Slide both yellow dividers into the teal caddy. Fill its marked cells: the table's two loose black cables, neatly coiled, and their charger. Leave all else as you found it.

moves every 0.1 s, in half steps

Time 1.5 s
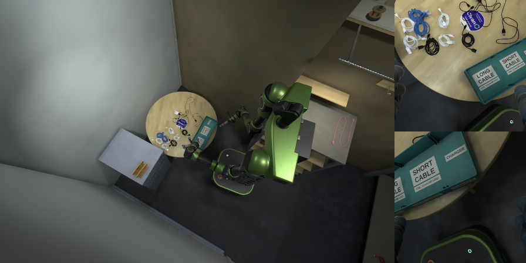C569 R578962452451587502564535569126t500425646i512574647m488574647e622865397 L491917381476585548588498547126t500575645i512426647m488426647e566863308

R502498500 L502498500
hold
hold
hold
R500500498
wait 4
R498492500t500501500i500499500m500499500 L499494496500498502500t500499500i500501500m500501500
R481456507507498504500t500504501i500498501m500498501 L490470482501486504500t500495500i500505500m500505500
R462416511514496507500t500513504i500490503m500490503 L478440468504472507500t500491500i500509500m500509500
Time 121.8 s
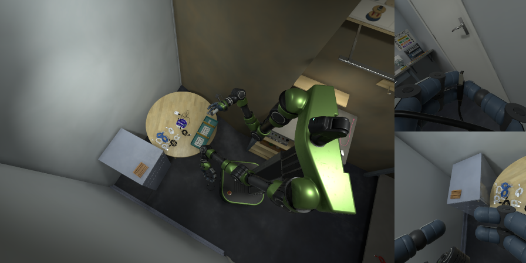C569 R523798400419557487525553581030t500476629i512523631m488523631e619830373 L535875295552512415430562466001t500511644i512493646m488492646e573814296

L525550519584404457500
L519534526581394469500
L514522532572384475500
L508506533560378477500
L502492534552374475500
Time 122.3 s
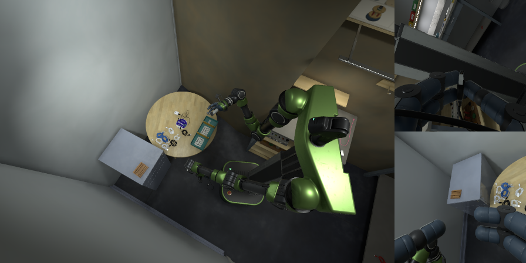C569 R523798400419557487525553581030t500476629i512523631m488523631e619830373 L540882302597522486475593474001t500511644i512493646m488492646e559810283

L495478532545372473500
L489466531545372473500
L484456526545374475500
L481446523547374483500
L476438518546374495500
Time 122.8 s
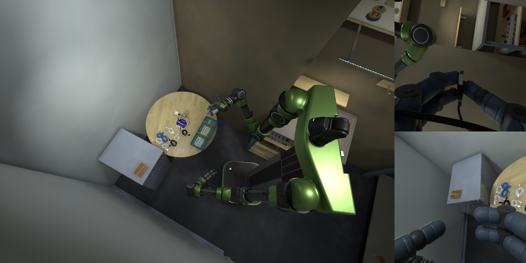C569 R523798399419557487525553581030t500476629i512523631m488523631e619830373 L537875311571495570506600501001t500511644i512493646m488492646e574822263

L474432512539374509500
L471428509524376525500
L470428505507376537500
L469428499484378545500
L472430494465384545500
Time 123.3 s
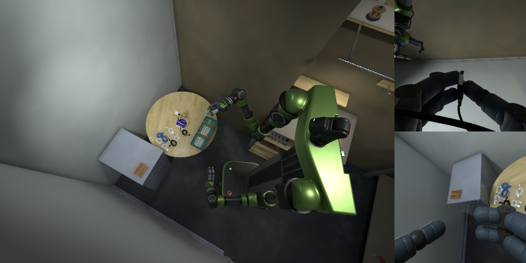C569 R523798399419557487525553581030t500476629i512523631m488523631e619830374 L529862315495488599479597510001t500511644i512493646m488492646e619830260

L476436487458400539500
L482442486458418532500
L486450483463434527500
L489456486469444526500
L489462486476450528500
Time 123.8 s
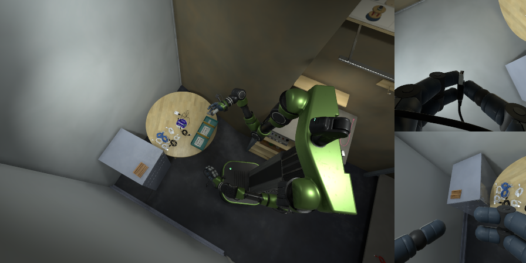C569 R523798399419557487525553581030t500476629i512523631m488523631e619830374 L524853312441509581465587465001t500511644i512493646m488492646e645824250

L491468490479456532500
L494472491480460538500
L496476491479464540500
L496480491474466545500
L496484491464464550500
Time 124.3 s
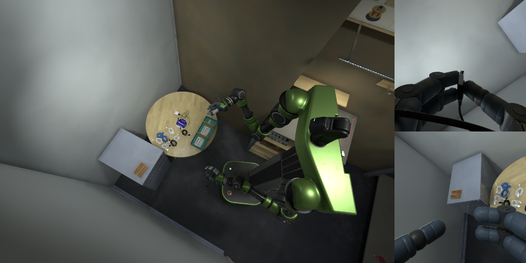C569 R523798399419557487525553581030t500476629i512523631m488523631e619830374 L521848310421504561460572443001t500511644i512493646m488492646e643822237

L496486491459464553500
L497484495468472540500
L499488496483484525500
hold
hold
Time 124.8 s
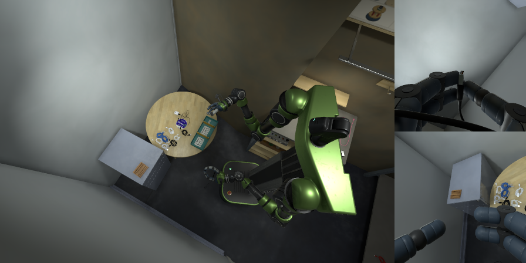C569 R523798399419557487525553581030t500476629i512523631m488523631e619830374 L520846308411492545456545422001t500511644i512493646m488492646e635824234

hold
hold
hold
hold
L502500500
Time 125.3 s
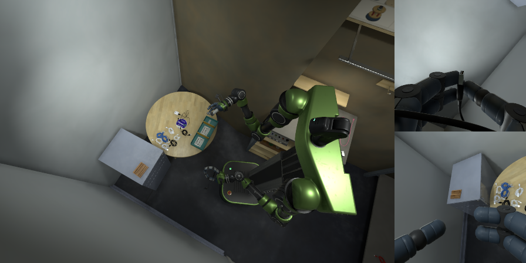C569 R523798399419557487525553581030t500476629i512523631m488523631e619830374 L520846308411492545456545422001t500511644i512493646m488492646e635824235

L502500501
hold
hold
hold
hold
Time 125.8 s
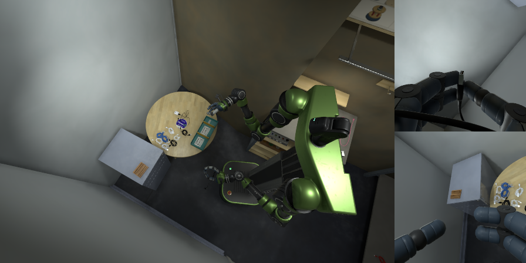C569 R523798399419557487525553581030t500476629i512523631m488523631e619830374 L520846308411492545456545422001t500511644i512493646m488492646e634824235

hold
hold
hold
hold
hold
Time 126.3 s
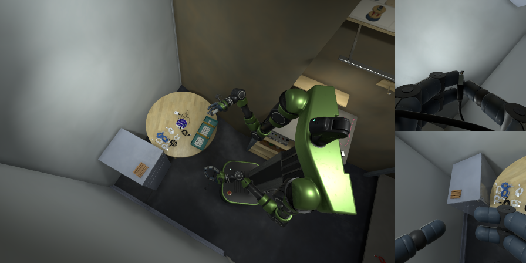C569 R523798399419557487525553581030t500476629i512523631m488523631e619830374 L520846308411492545456545422001t500511644i512493646m488492646e634824235

L501500494465480517500
L499502488428460534500
L499500486396448539500
L499500488385444533500
L499500488378444523500
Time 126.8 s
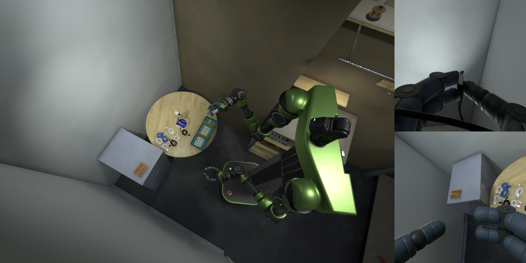C569 R523798399419557487525553581030t500476629i512523631m488523631e619830374 L520847306404493526474495404001t500511644i512493646m488492646e625827240

L501504487375444511500
L501504485374444499500
L502506483376444490500
L504506483377446482500
L504508483379444473500
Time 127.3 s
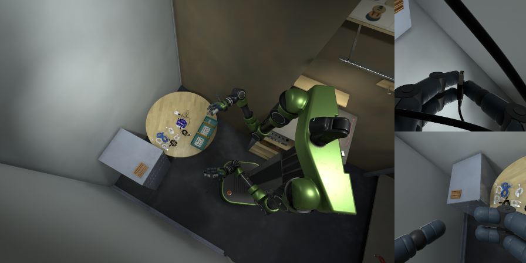C569 R523798399419557487525553581030t500476629i512523631m488523631e619830374 L519848302401501489506418443001t500511644i512493646m488492646e617830251

L506508482381442466500
L508510482383438464500
L512512481386434463500
L514514480392430460500
L514518482399426454500
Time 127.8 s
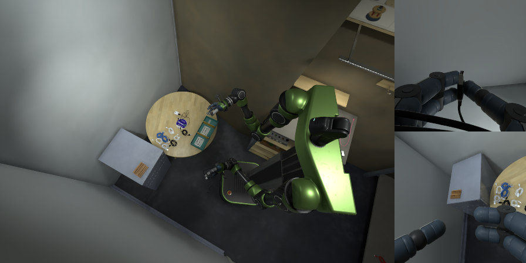C569 R523798399419557487525553581030t500476629i512523631m488523631e619830374 L521851298416497445488404524001t500511644i512493646m488492646e612830260

L514524482406420448500
L517530486415418438500
L520534487428414429500
L520538489443414417500
L520542491460412409500
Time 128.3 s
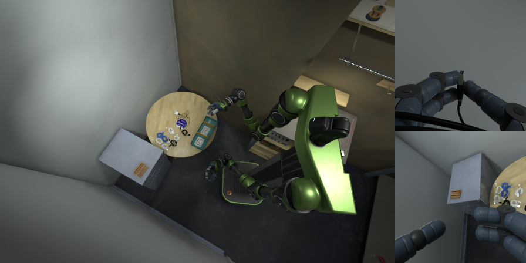C569 R523798400419557487525553581030t500476629i512523631m488523631e619830374 L525857294456482412428448546001t500511644i512493646m488492646e602829275

L521546493481414404500
L523548494499414402500
L524550496520416401500
L525550500534416401500
L523550503550418408500
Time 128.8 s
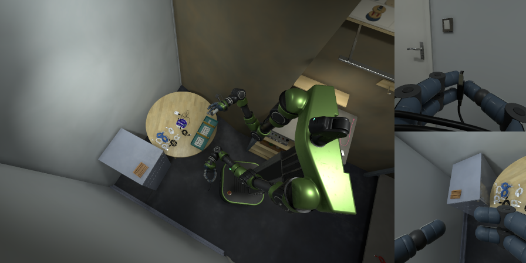C569 R523798400419557487525553581030t500476629i512523631m488523631e619830374 L531868293507494400401515492001t500511644i512493646m488492646e588821292

L524550507562418415500
L525550509573416425500
L524548513579414436500
L523544519583408450500
L520538524583402460500
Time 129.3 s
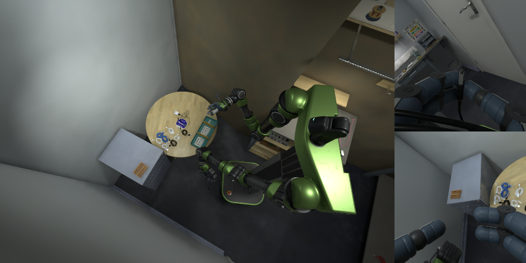C569 R523798400419557487525553581030t500476629i512523631m488523631e619830373 L537879296566518427441573466001t500511644i512493646m488492646e569812295

L517526529577392469500
L513516530568386474500
L508502533558378476500
L503490532549376474500
L495476532545374473500
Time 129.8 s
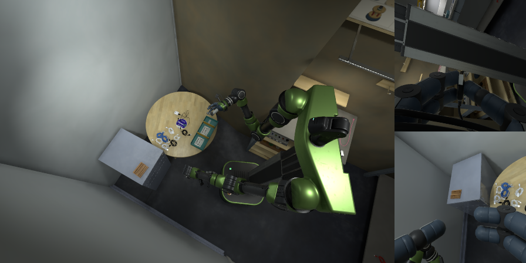C569 R523798399419557487525553581030t500476629i512523631m488523631e619830373 L540882305598518508484596478001t500511644i512493646m488492646e559812278

L490466529543376471500
L486454526545376475500
L481446523545376483500
L477438518544376496500
L476434512537376510500
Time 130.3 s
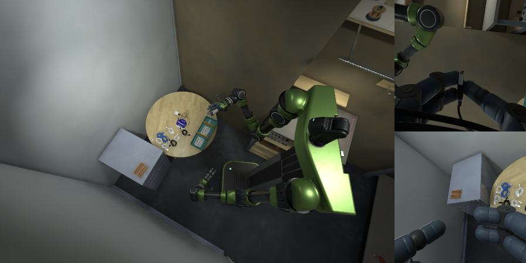C569 R523798399419557487525553581030t500476629i512523631m488523631e619830373 L535872312556490582505599509001t500511644i512493646m488492646e583826261

L475430508522378526500
L472428504504378536500
L473428500481382543500
L474432494465386543500
L479438489458402539500
